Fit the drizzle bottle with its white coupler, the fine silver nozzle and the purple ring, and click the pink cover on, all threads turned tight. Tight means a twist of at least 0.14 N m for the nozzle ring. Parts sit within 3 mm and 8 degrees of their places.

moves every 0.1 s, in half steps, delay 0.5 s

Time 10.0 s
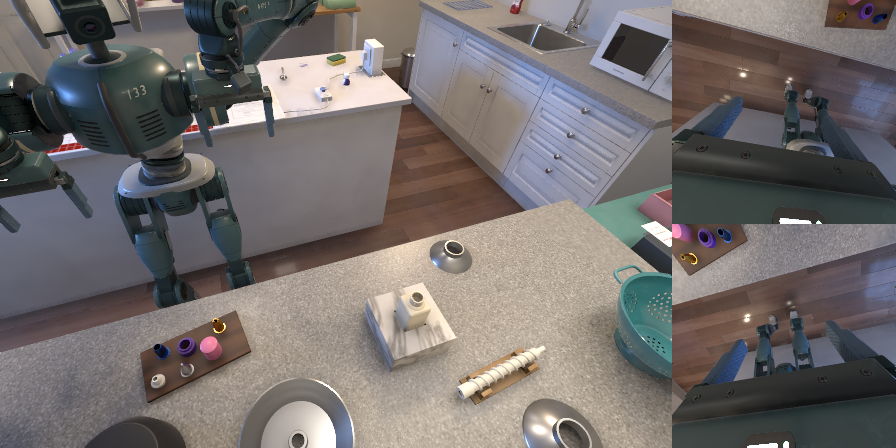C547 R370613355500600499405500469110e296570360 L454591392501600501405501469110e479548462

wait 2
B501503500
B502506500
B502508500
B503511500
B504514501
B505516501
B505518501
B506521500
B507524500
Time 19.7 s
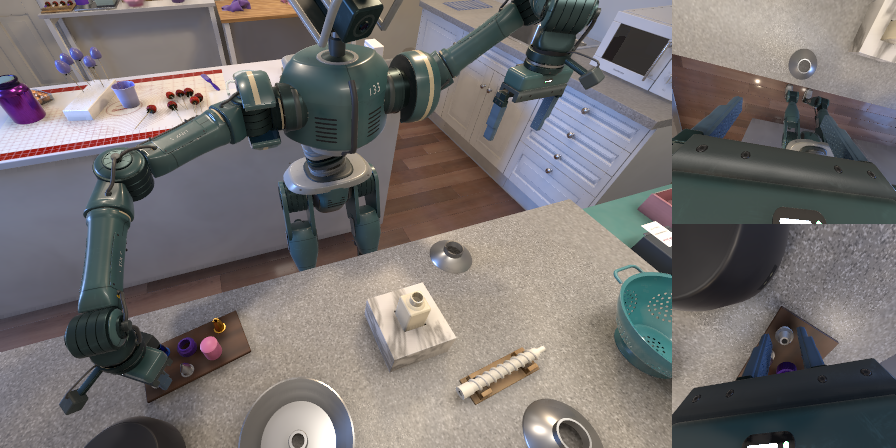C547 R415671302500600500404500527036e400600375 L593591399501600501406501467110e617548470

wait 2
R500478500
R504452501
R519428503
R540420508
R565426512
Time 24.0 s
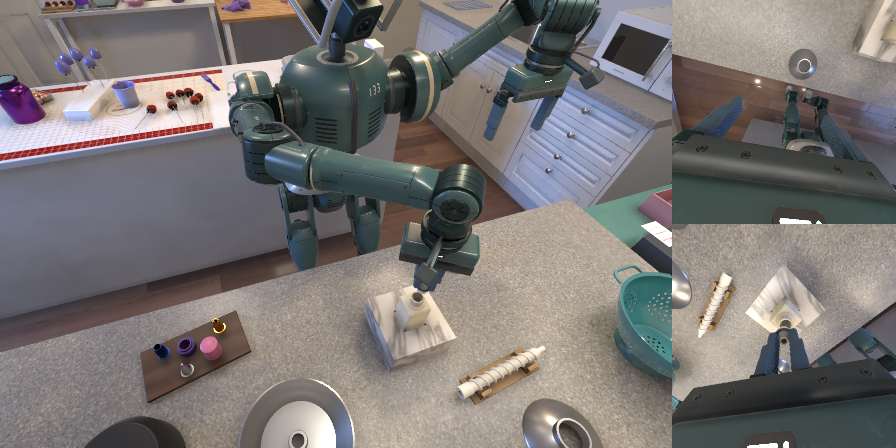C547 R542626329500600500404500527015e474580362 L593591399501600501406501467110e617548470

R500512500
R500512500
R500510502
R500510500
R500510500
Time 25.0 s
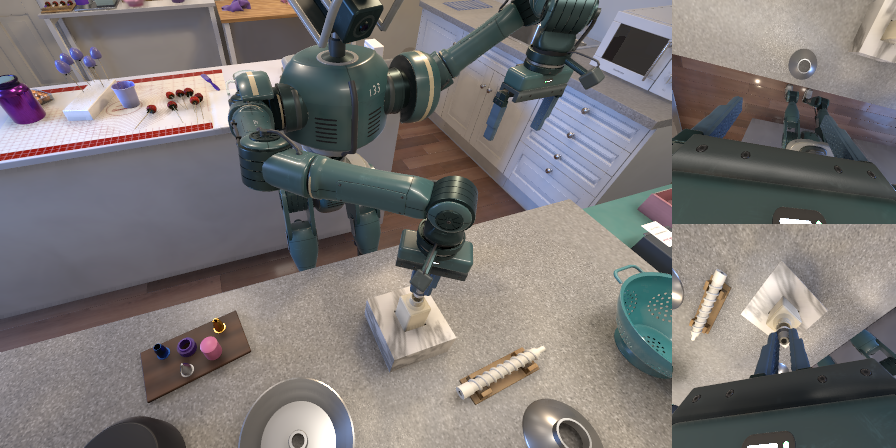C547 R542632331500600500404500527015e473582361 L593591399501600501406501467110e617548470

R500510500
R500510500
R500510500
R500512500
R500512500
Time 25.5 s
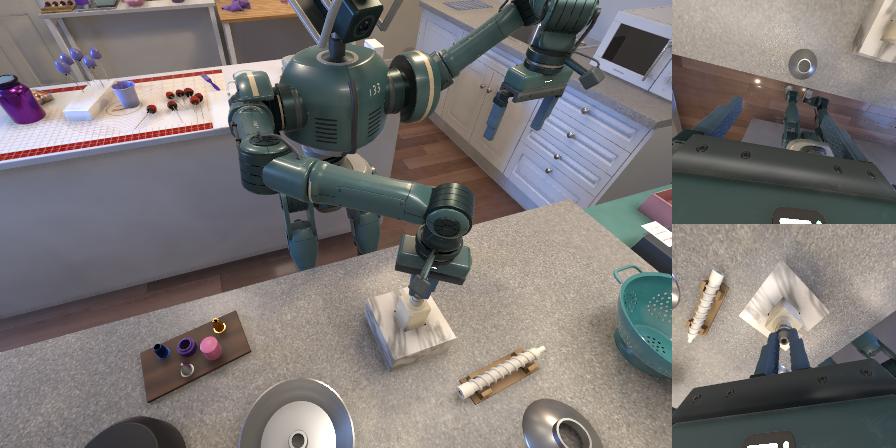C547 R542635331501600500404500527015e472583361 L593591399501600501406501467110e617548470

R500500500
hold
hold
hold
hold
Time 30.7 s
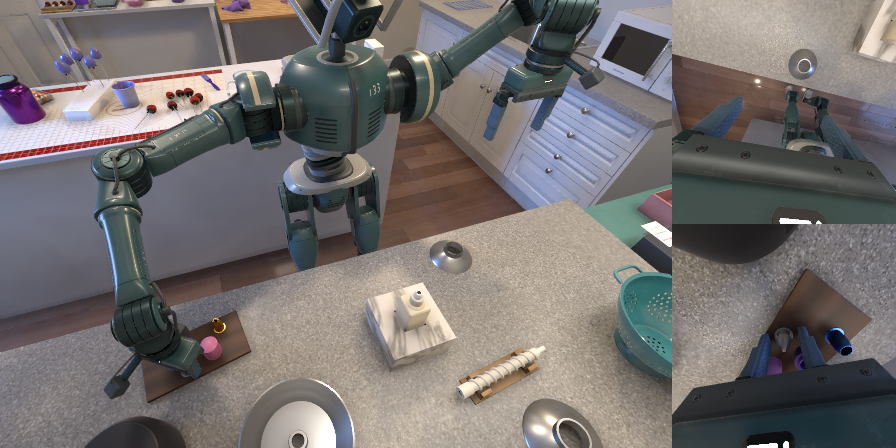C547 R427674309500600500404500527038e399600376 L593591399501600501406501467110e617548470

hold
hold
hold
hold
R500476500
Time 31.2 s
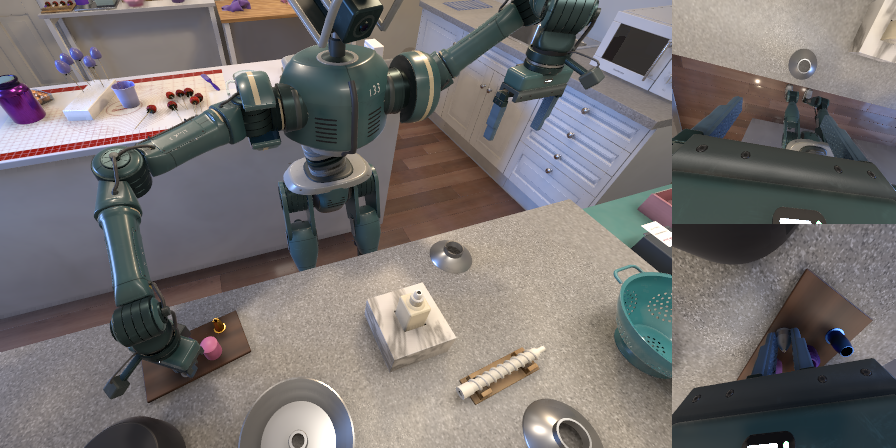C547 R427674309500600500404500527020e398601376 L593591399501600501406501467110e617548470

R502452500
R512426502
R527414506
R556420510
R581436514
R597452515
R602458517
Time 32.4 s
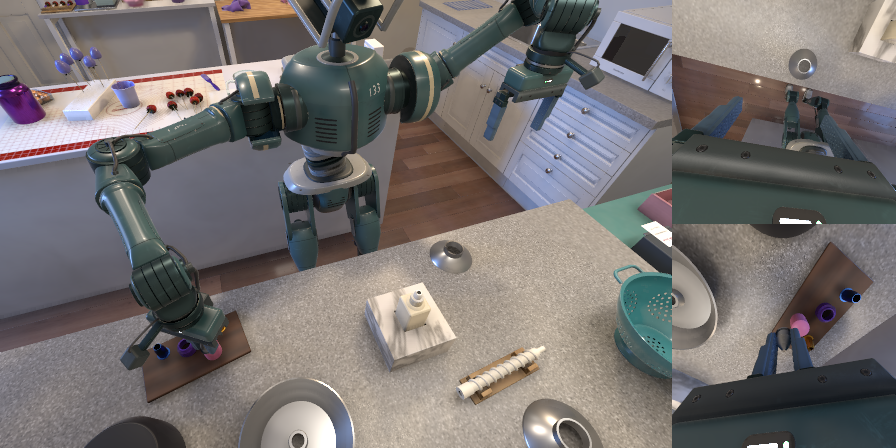C547 R445650312500600500404500527019e401594374 L593591399501600501406501467110e617548470

R604472518
R606472518
R606474518
R606474518
R606474520e584480483
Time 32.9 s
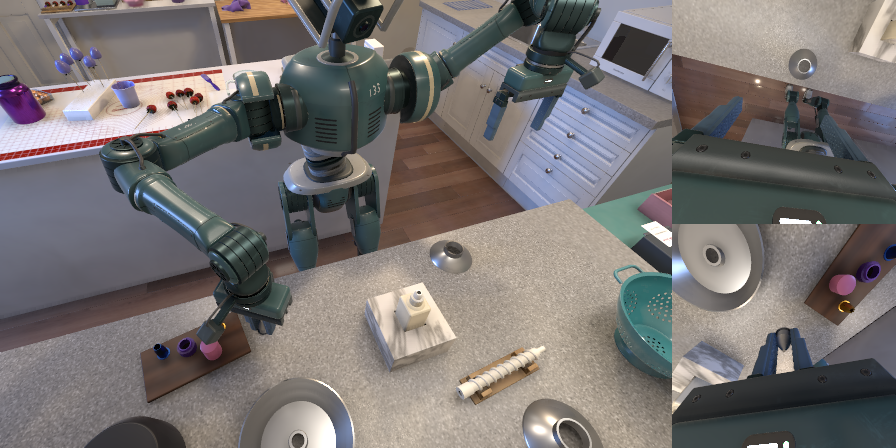C547 R470642317500600500404500527019e413589366 L593591399501600501406501467110e617548470

R606474520e587476489
R604474518
R606478518
R606480518
R606488520
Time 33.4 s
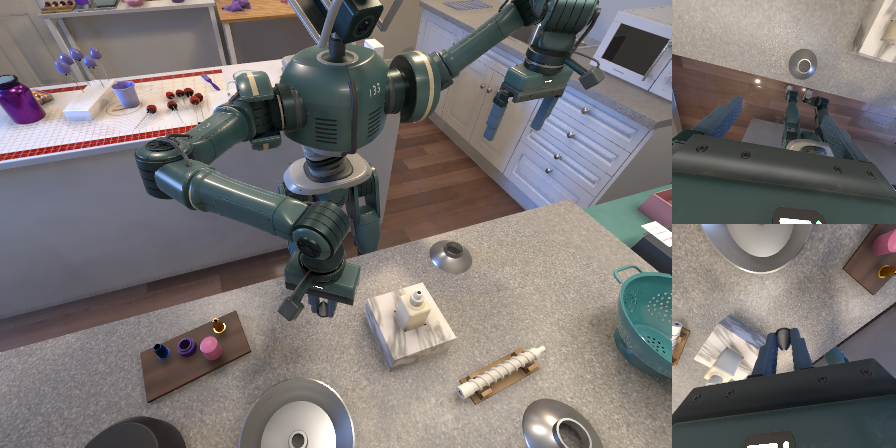C547 R500635322500600500404500527019e432585360 L593591399501600501406501467110e617548470

R600496519
R577512514
R548522509
R521518503
R506508499
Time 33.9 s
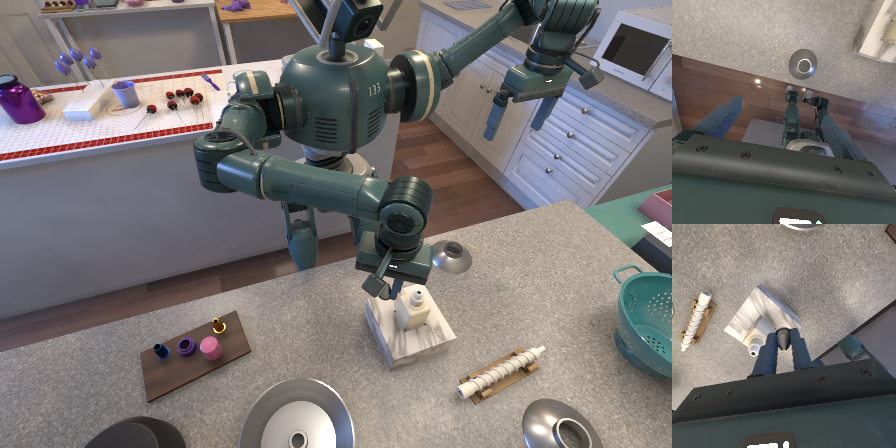C547 R528629328500600500404500527019e457580358 L593591399501600501406501467110e617548470

hold
hold
R498506500
R498514502
R500518500
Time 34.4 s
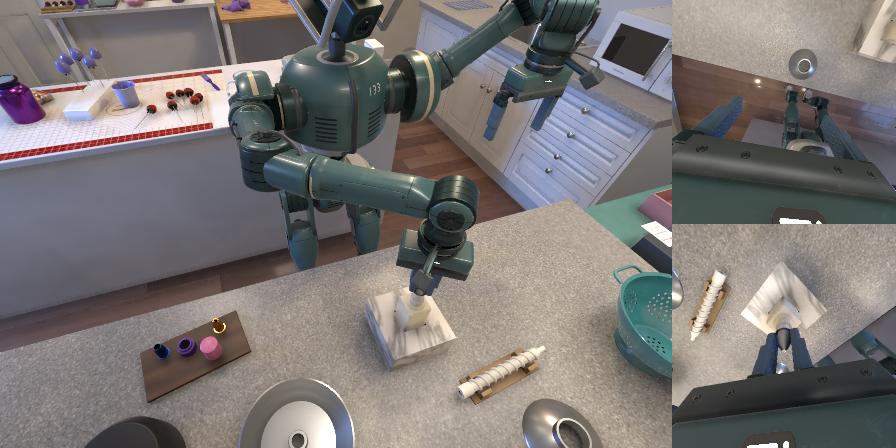C547 R542632331500600500404500527019e473582361 L593591399501600501406501467110e617548470

R500518500
R500514500
R500512500
R500508500
R500506500
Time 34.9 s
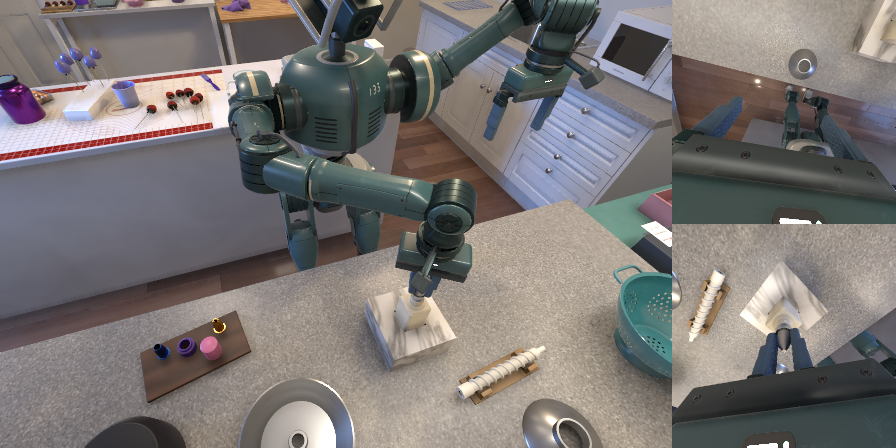C547 R542634331500600500404500527019e473583361 L593591399501600501406501467110e617548470

hold
hold
R500502500500500500510
R500502500500500500508
hold
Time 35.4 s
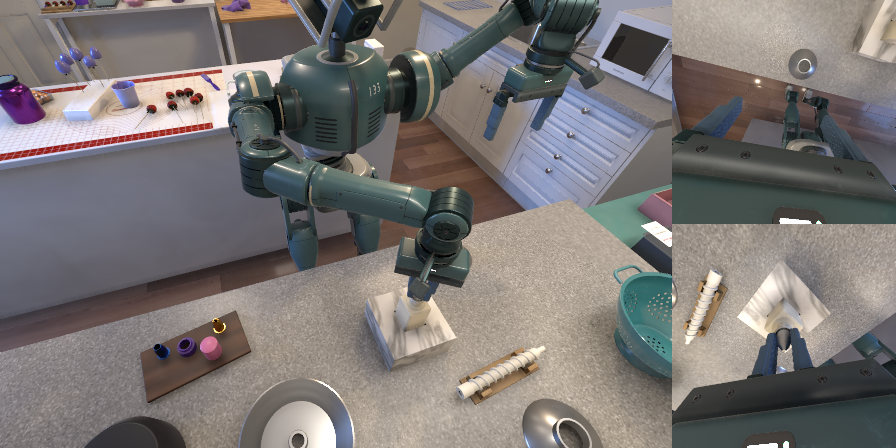C547 R542637331500600500404500527019e473585360 L593591399501600501406501467110e617548470

hold
R500496500500500500523
R500476500
R496450501
R480430499
R455428495
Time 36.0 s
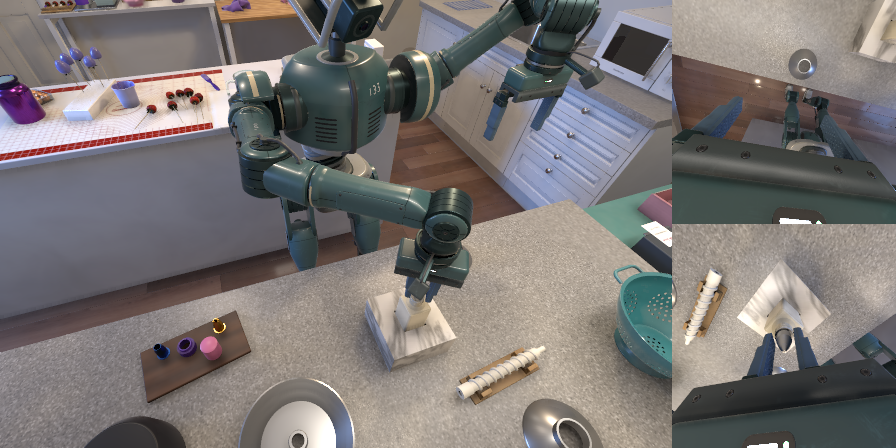C547 R542637331500600500404500527027e472585360 L593591399501600501406501467110e617548470

R422458492500504500500
R398492492500508500500
R387516491500512502500e389500491
R387522491500516502500e394504498
R390524493502518500500e396506506
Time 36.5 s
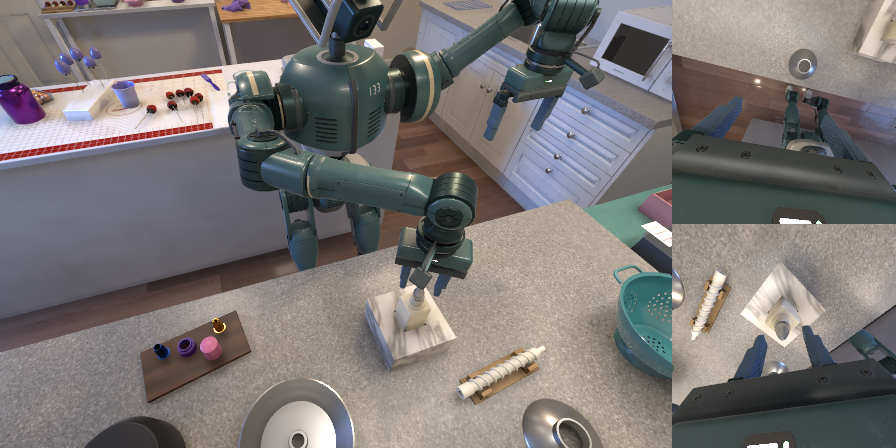C547 R540628331500600500404500527050e471581361 L593591399501600501406501467110e617548470

R389524491502520500500e399514512
R389524491500522500500
R389526491500522502500
R391526491500520502500
R391526491500520502500
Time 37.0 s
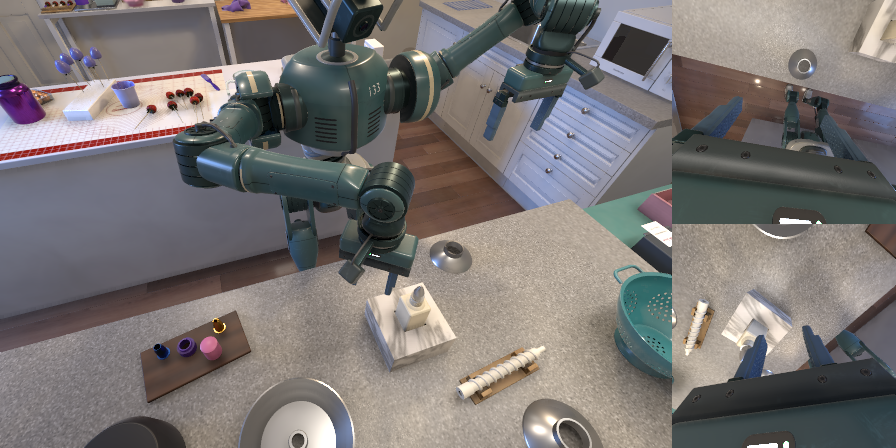C547 R518625328500600499406500533050e447578359 L593591399501600501406501467110e617548470

R390528493500520500500
R390528493500520500500
R390530493500520500500e430518543
R391532491500522502500e438514544
R393534490500522502500
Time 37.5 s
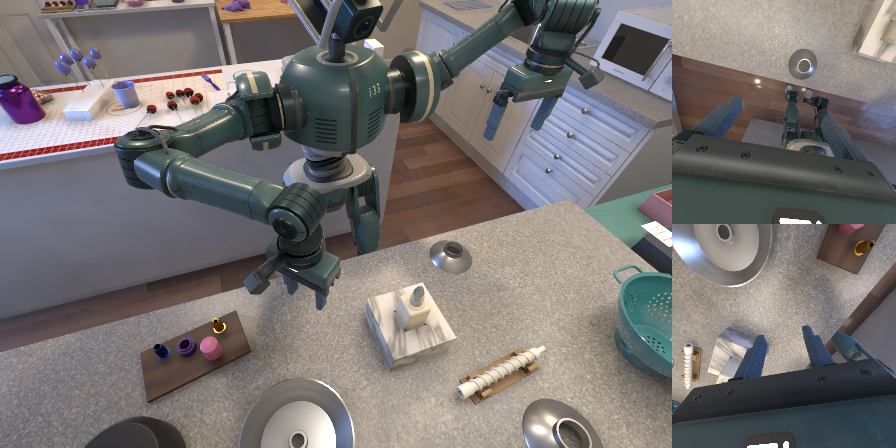C547 R487632326500600500414500551050e422583363 L593591399501600501406501467110e617548470

R393538490500520500500
R394544492502516500500
R396548494500514500500
R406558492500510502500
R418566492500506502500
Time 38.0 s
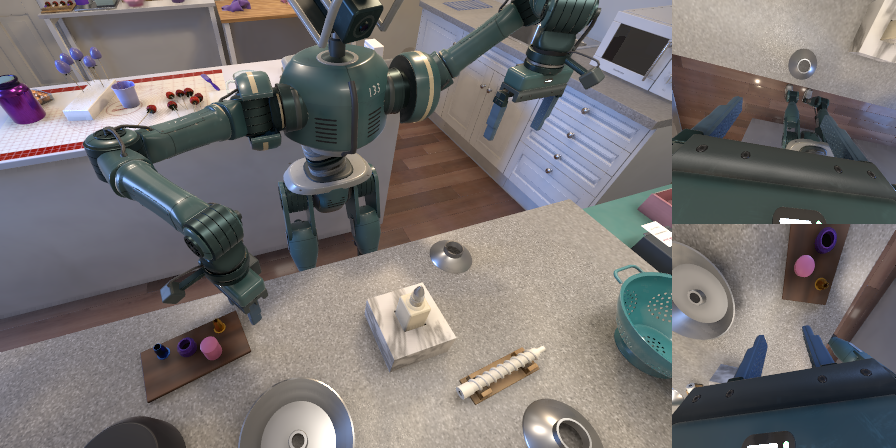C547 R461639323500600499424501565050e402588374 L593591399501600501406501467110e617548470

R444564494
R469552499
R488530500
hold
hold
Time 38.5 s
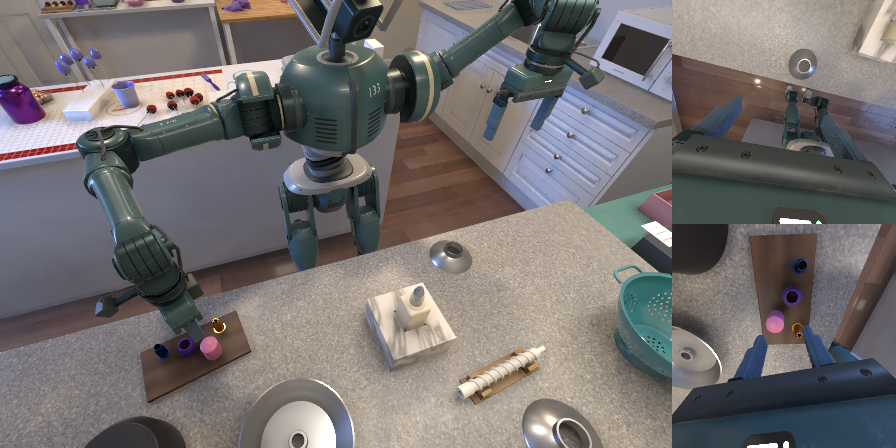C547 R431651321500600500436500576050e391595384 L593591399501600501406501467110e617548470

hold
hold
R502514500
R502532500
R502548500
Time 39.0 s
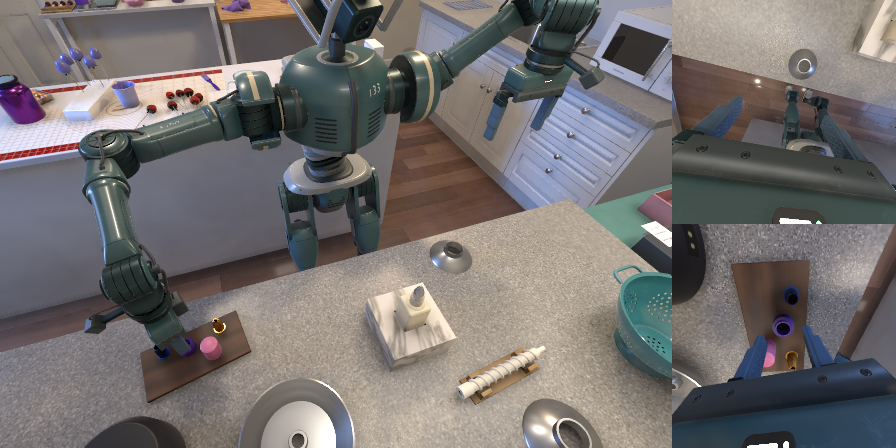C547 R423662320499600500436500577050e389598386 L593591399501600501406501467110e617548470

R502550498498500498500
R502542498
R500528500
R500512500
hold
hold
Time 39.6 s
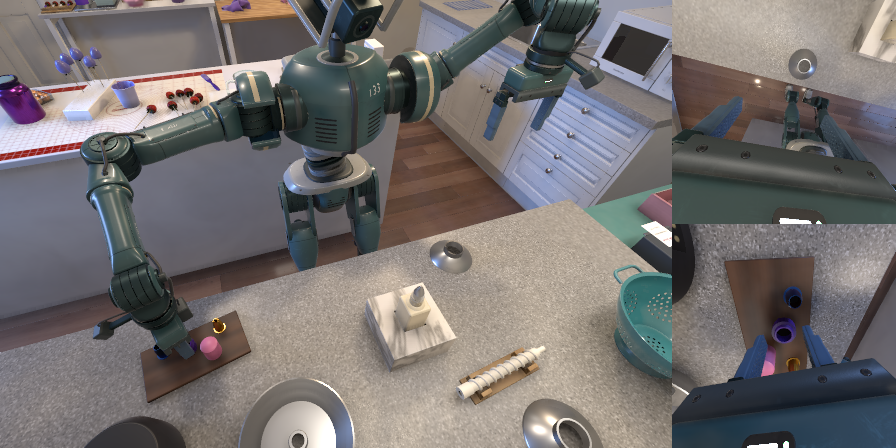C547 R424669320500600500436500577050e390599386 L593591399501600501406501467110e617548470

R500500500500500500460
R500500500500500500460
R500500500500500500460
R500500500500500500462
hold
hold
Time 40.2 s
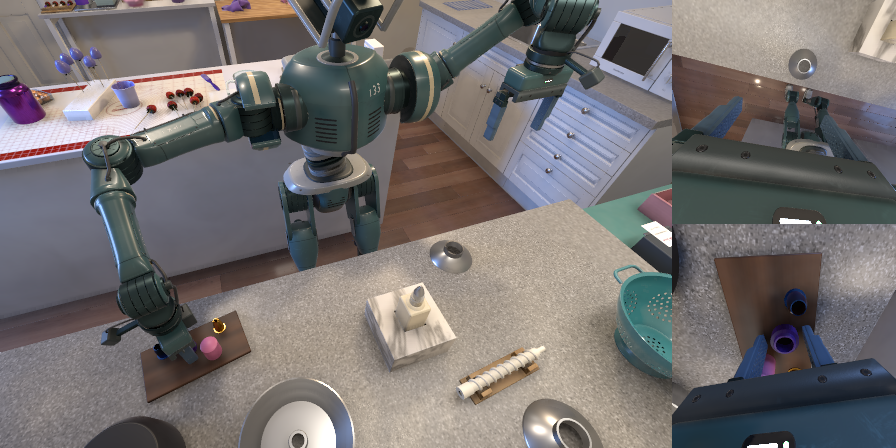C547 R424674320500600499436501577050e390600385 L593591399501600501406501467110e617548470

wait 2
R500476500e498488502 Le500500500
R502448500
R516420502
R535412503502498500500
R561418505502488500500
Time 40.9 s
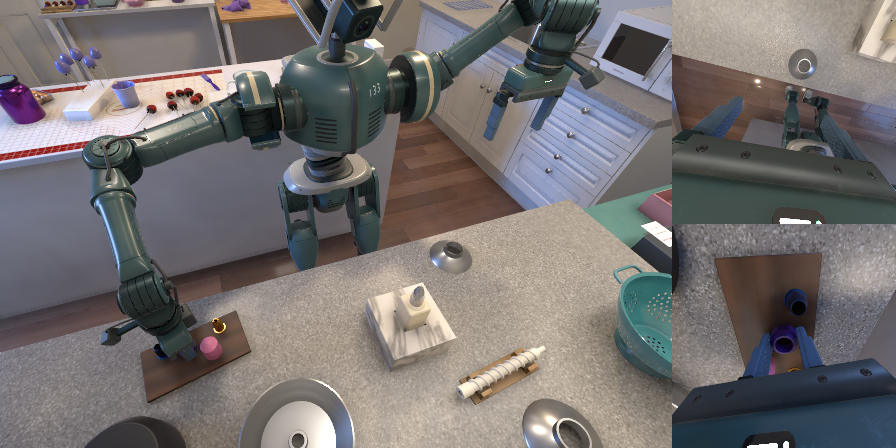C547 R424674320500600499436501577034e390600385 L593591399501600501406501467110e617548470

R584434505502478500500
R590450506500470500500
R582462506500464500500
R572470505500460500500e528480473
R567472504500460498500
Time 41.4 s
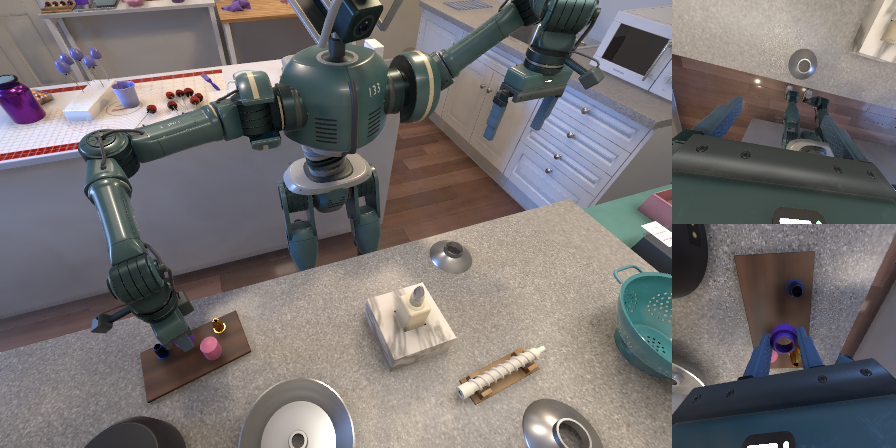C547 R426663320500600499436501577034e390597386 L593591399501600501406501467110e617548470

R567474504500462498500
R566476506500462500500
R566478506500460500500
R567478504502460500500
R567480504502462500500
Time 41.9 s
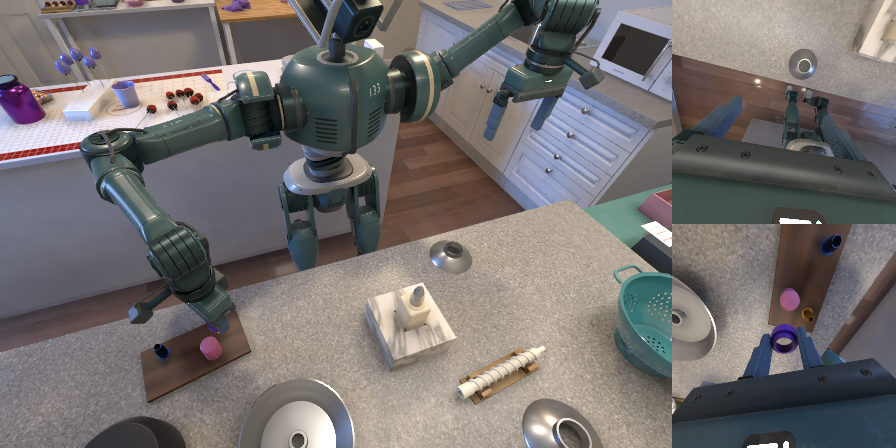C547 R446648322500600500420500559034e397592378 L593591399501600501406501467110e617548470

R567480504500462500500
R568478506500462498500e543484477
R568478506500460498500e549480476
R567480504500460500500
R567480504500462500500
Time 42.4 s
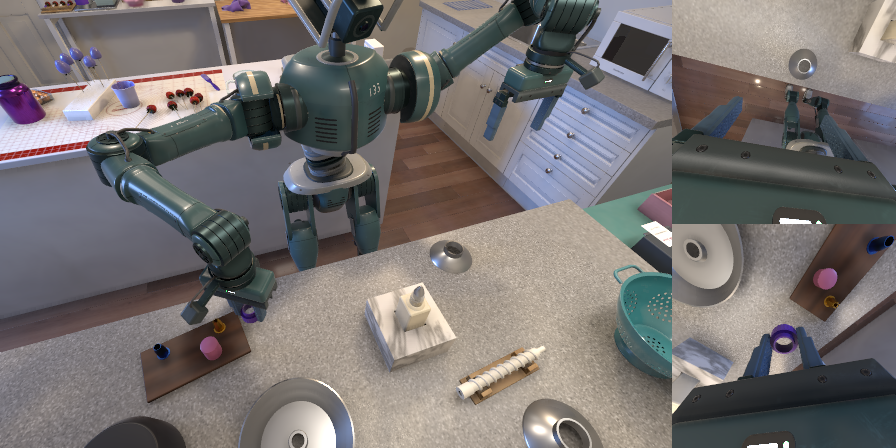C547 R465641323500600500403500524034e406589371 L593591399501600501406501467110e617548470

R568480506500462500500
R568480506500460498500
R568480506500460498500
R567480504500462500500
R568480506498462500500
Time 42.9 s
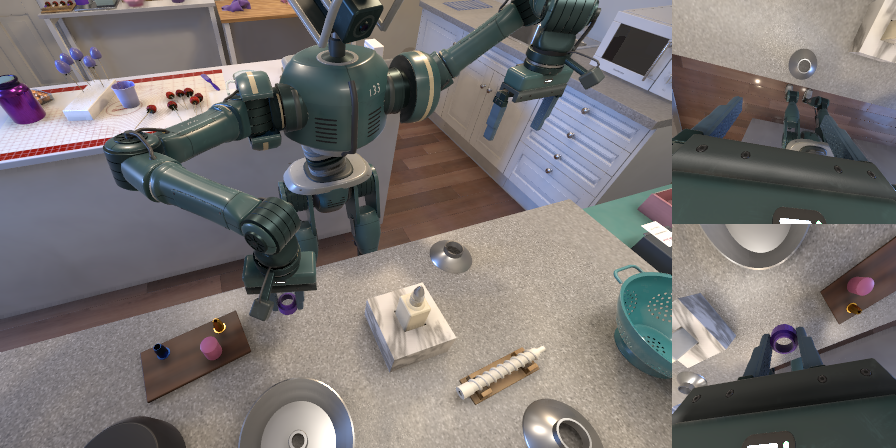C547 R482635325500600500401500488034e418585364 L593591399501600501406501467110e617548470

R568482506498462500500
R568482506500460498500
R572480505500462498500
R582480506500462500500
R592478506500464500500
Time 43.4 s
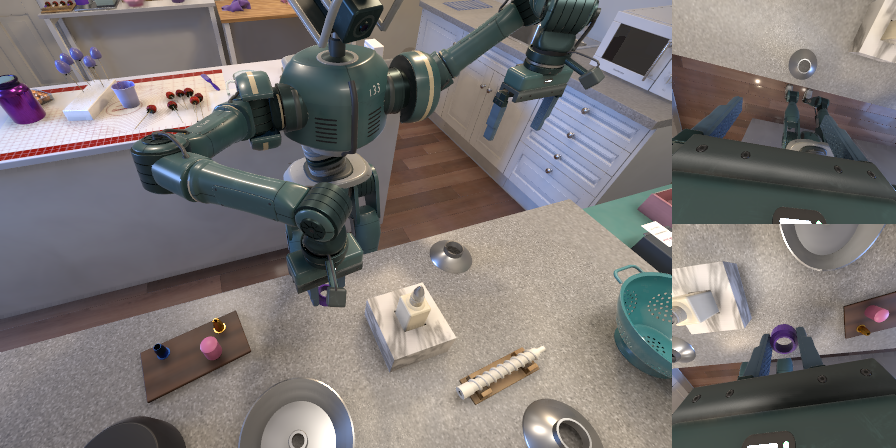C547 R500630326500600501411501455034e433582360 L593591399501600501406501467110e617548470

R602484508500472500500e605486512
R604492508498484500500
R582508506498492500500
R553522504
R524520500
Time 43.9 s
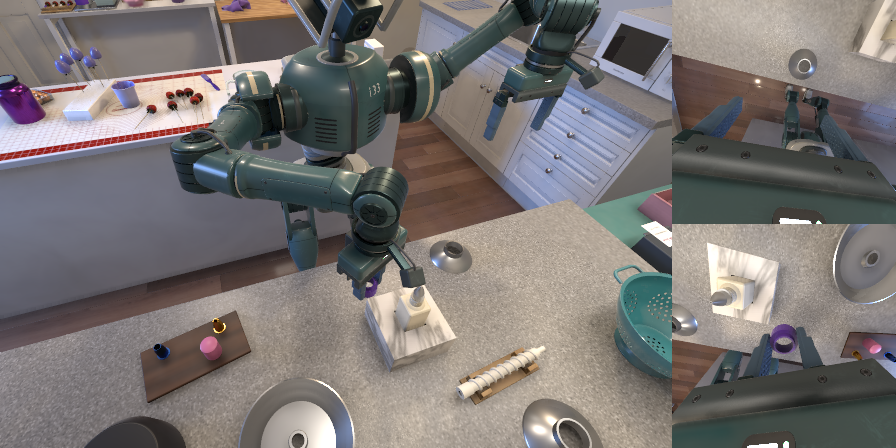C547 R519625328500600500432500427034e450581358 L593591399501600501406501467110e617548470

hold
hold
R498500500
R498504500
R498516502
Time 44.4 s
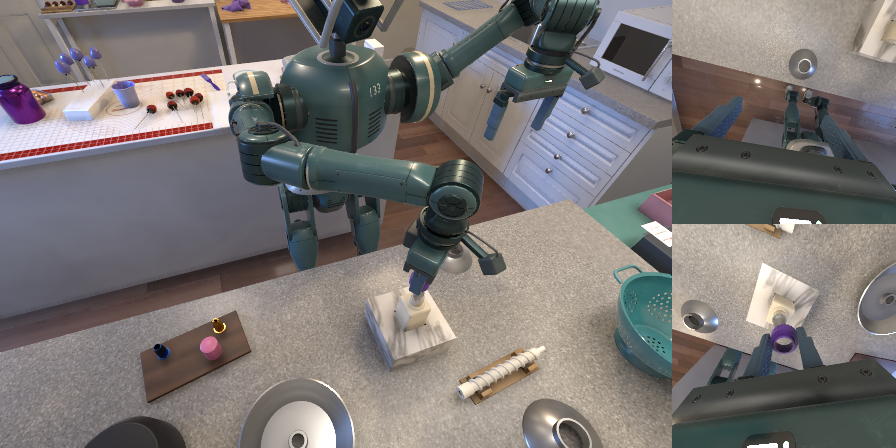C547 R540624330499600500443500418034e474580362 L594591399501600501406501467110e617548470

R499528504
R499534504
R500534502
R500532502
R500528500
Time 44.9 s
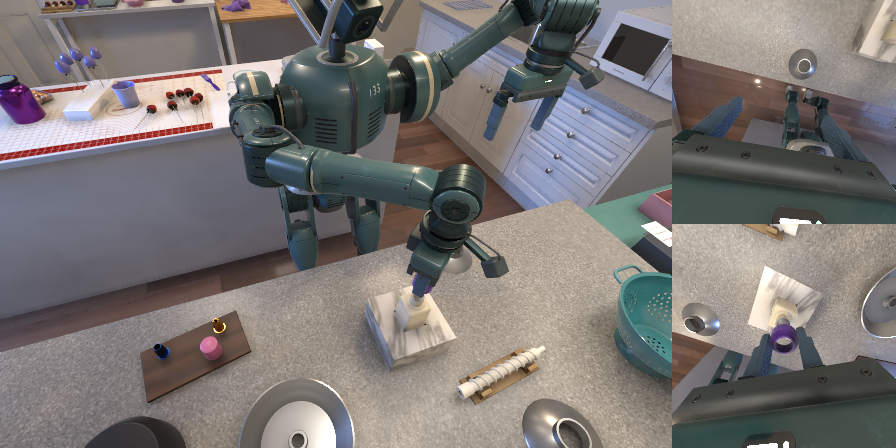C547 R542627330500600500443500418034e474581362 L593591399501600501406501467110e617548470

R500524500
R500518500
R500514500
R500510498
hold
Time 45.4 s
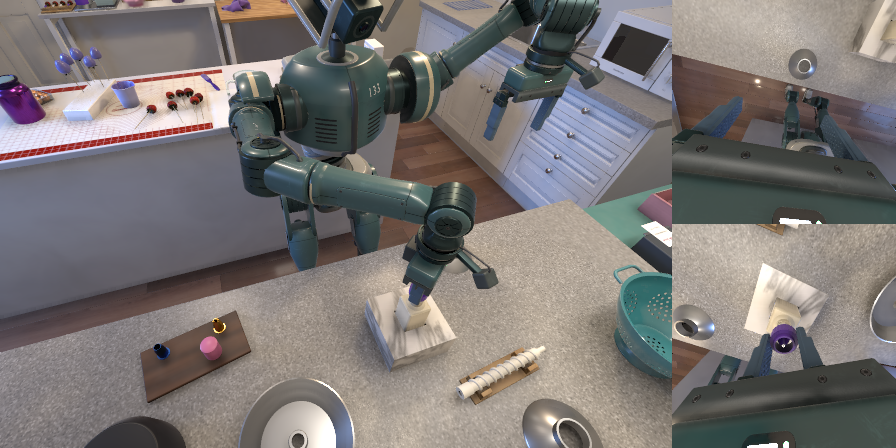C547 R542634331500600500443500418034e473585361 L593591399501600501406501467110e617548470

hold
hold
R500504498500528500500
R500506498498558500500
R500506498498586500500
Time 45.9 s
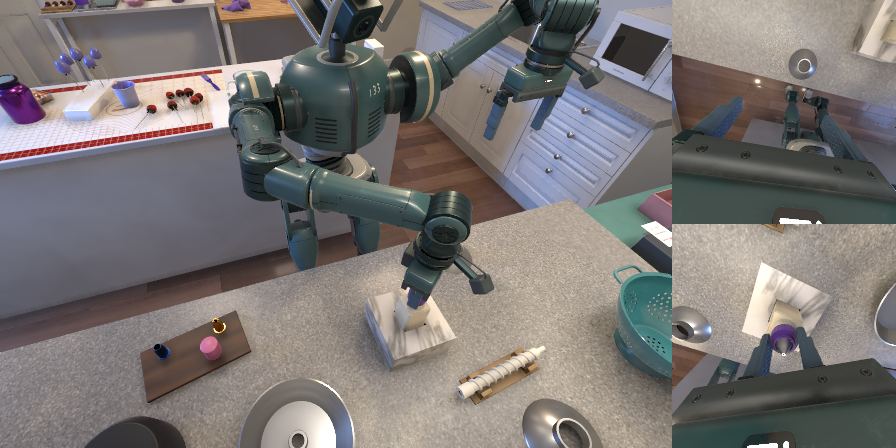C547 R542638331500600500443500418034e473587360 L593591399501600501406501467110e617548470

R500504498500604500500
R499504496500616500500
R500504498500618500500
R500504498498616500500
R500504498498616500500
R500504498500616500500e500488502
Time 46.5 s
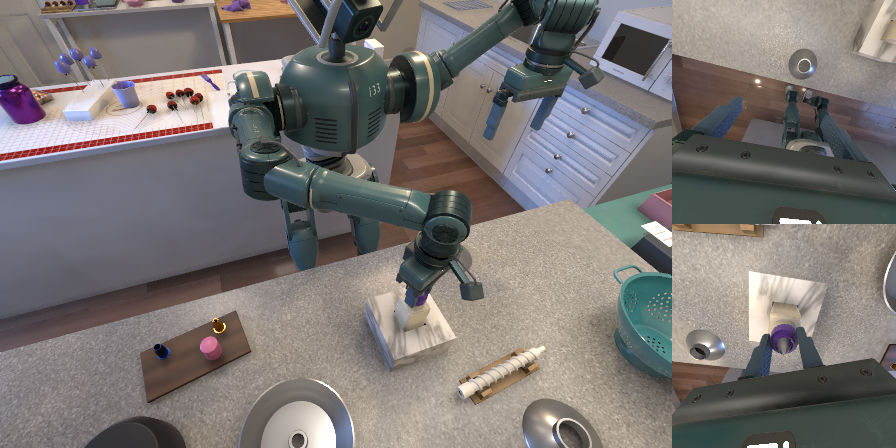C547 R542639331500600500418500442034e473586360 L593591399501600501406501467110e617548470

R500504498500618500500
R500504498500618500500
R502504498500616500500
R502504498500616500500
R500504498498618500500
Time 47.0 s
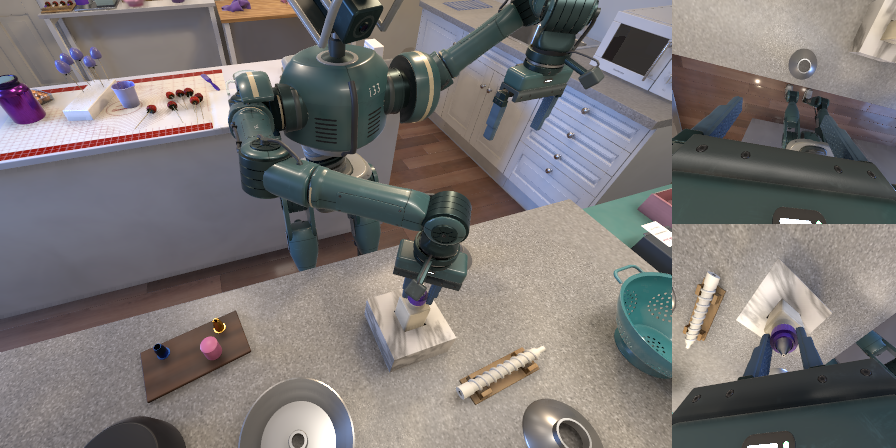C547 R542639331500600500408500540034e472585360 L593591399501600501406501467110e617548470

R500504498498618500500
R500504498500616500500
R502504498500616500500
R502504498500618500500e505484505
R500502498500618500500
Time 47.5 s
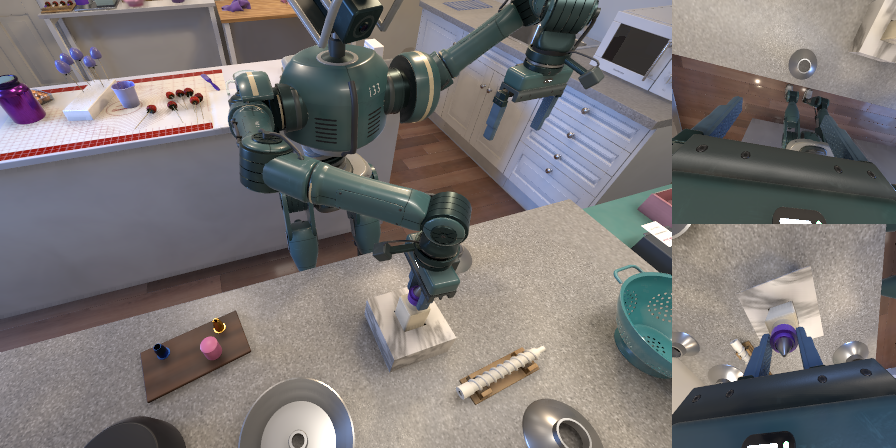C547 R542639331500600500477500597034e473583361 L593591399501600501406501467110e617548470

R500502498500616500500
R500502498500616500500
R500502498500616500500
R500502498500616500500
R500502498500616500500
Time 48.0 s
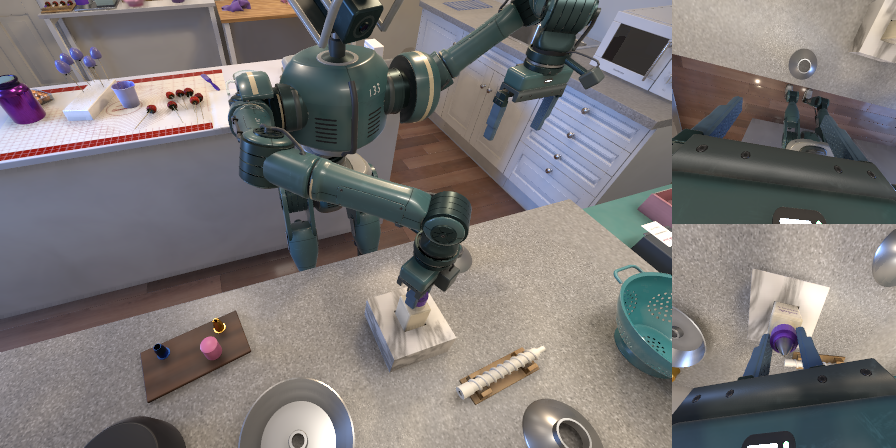C547 R542639331500600500579500562034e473580362 L593591399501600501406501467110e617548470

R500502498500616500500
R500502498500616500500
R500502498500616500500
R500502498500610500500
R500502498500590500500
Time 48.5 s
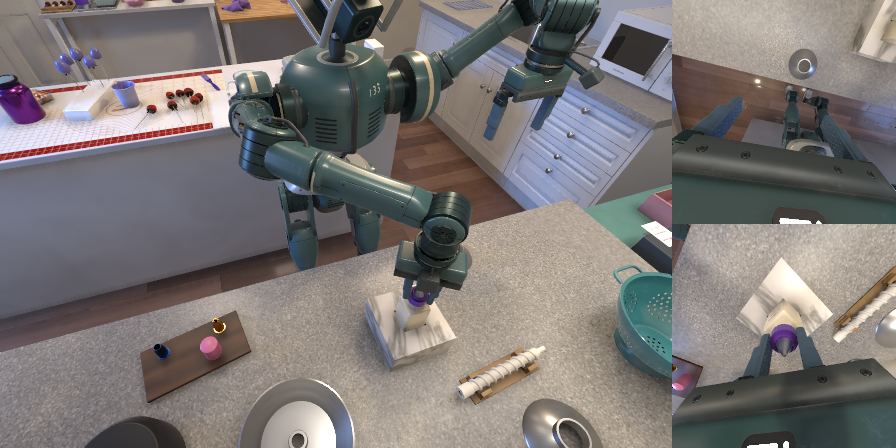C547 R542639331500600500593500464034e474577363 L593591399501600501406501467110e617548470

R500502498498560500510
R500500498498512500500
R500500500500470500500
R500500500500428500500
R500500500500400500500e495506497
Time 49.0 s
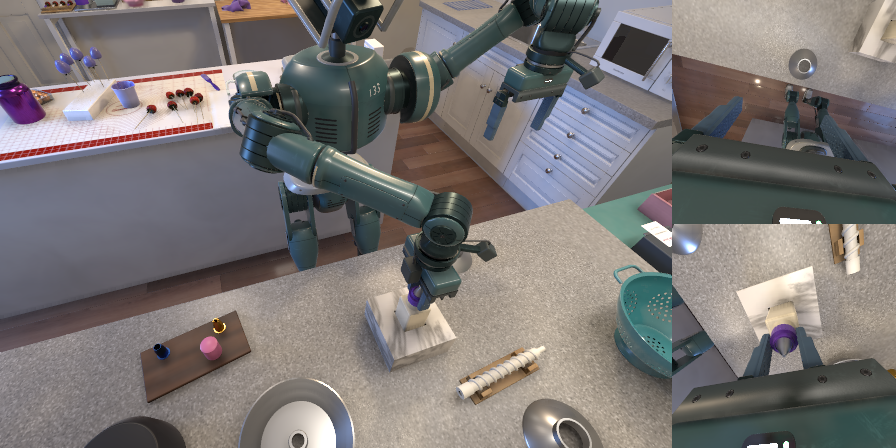C547 R542639331500600500527500404034e475575364 L593591399501600501406501467110e617548470

R500500500500386500500
R500500502500384500500
R500502502500384500500
R500500500500384500500
R500500500500384500500
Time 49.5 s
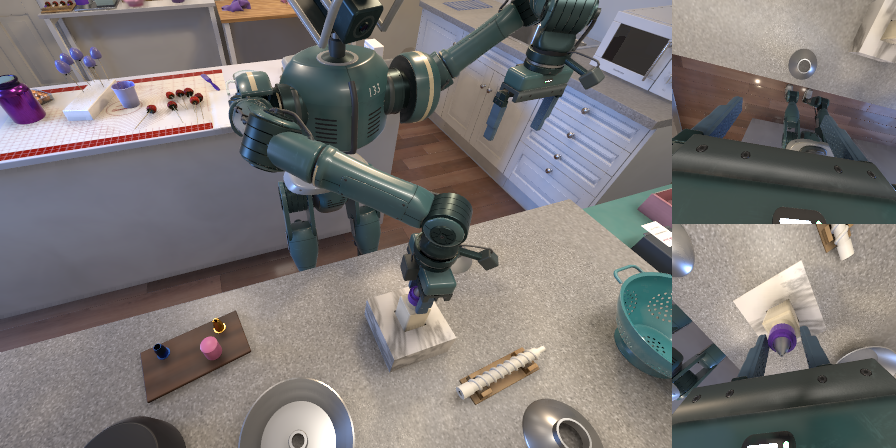C547 R542639330500600500517500401044e475575364 L593591399501600501406501467110e617548470

R500500500500384500500
R500500500500386500500
R500500500500386500500
R500500500500384500500
R500500500500384500500
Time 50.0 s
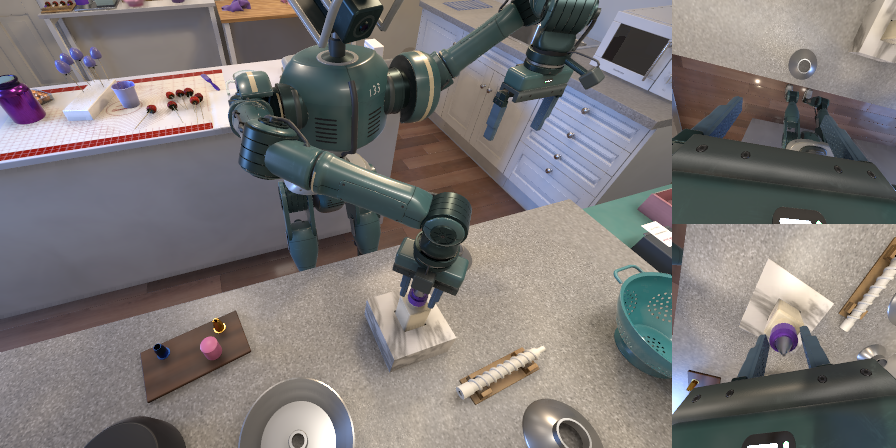C547 R542639331500600499589500454044e474578363 L593591399501600501406501467110e617548470

R500502500500384500500e500504498
R500502500500384500500
R500500500500384500500
R500500500500390500500
R500500500500412500500
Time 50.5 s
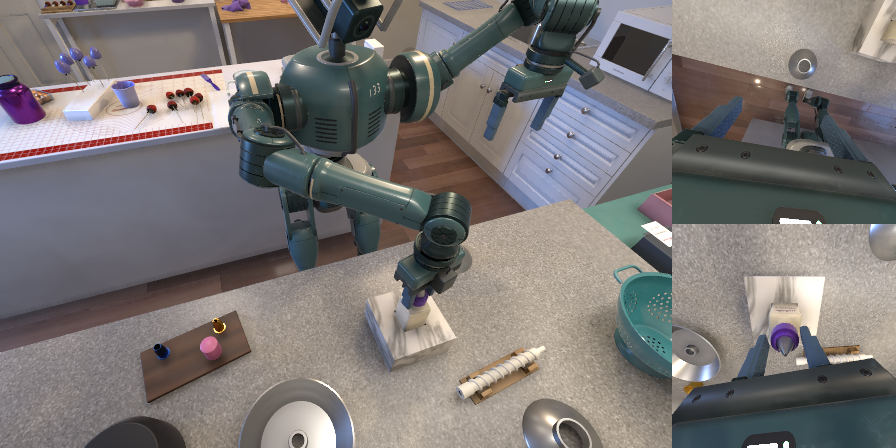C547 R542639331500600500585500553044e473581361 L593591399501600501406501467110e617548470

R500500500500442500460
R500500500502486500460
R500500500500530500460
R500502500500572500500
R500502500500600500500
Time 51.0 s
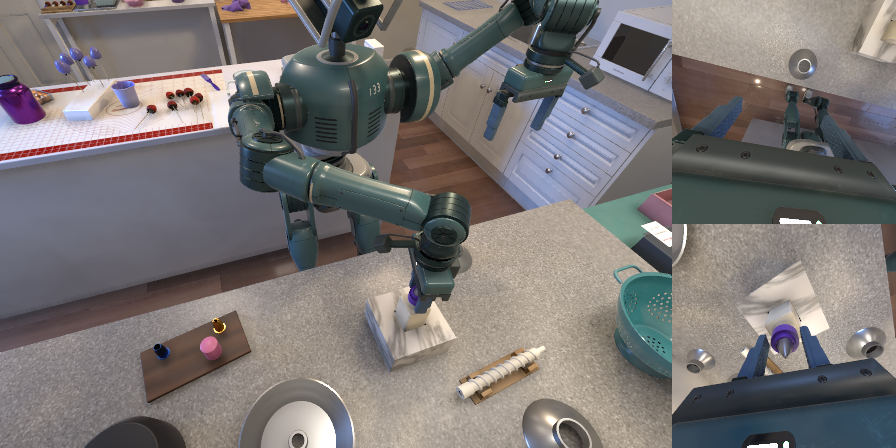C547 R542639331500600499488501599044e473583361 L593591399501600501406501467110e617548470

R500502498500614500500
R500502498500616500500
R500502498500616500500e503484506
R500502498500616500500
R502502498500616500500
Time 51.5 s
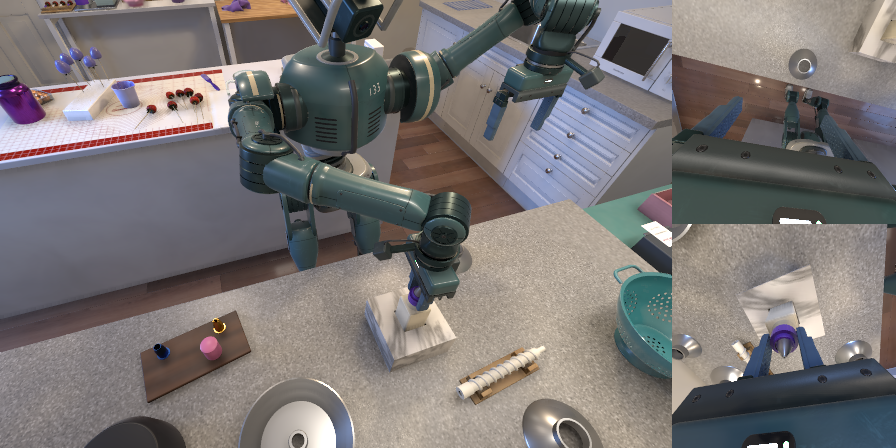C547 R542639331500600500488500599035e473583361 L593591399501600501406501467110e617548470

R502502498498616500500
R500502498498616500500
R500502498498616500500
R500502498500616500500
R500500498500616500500
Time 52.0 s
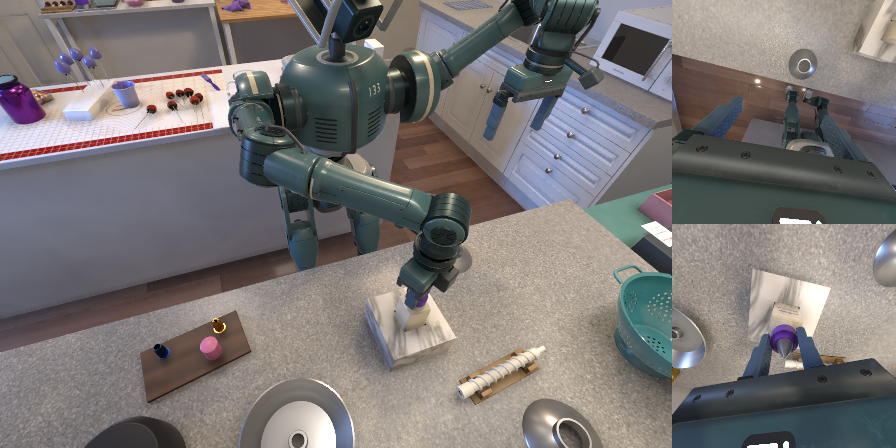C547 R542639331500600500579500562035e473580362 L593591399501600501406501467110e617548470

R500500498498616500500
R500500498498616500500
R500500498498616500500
R500500498498612500500
R500500498498590500500
